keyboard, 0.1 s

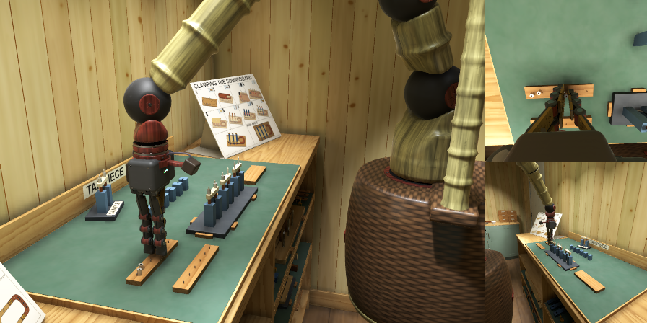R -167 395 753, 0 100 0, 27 0 96, 7. Camera 444, 0 29 96, 100 0 0

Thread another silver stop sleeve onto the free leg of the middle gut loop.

> r5 x7
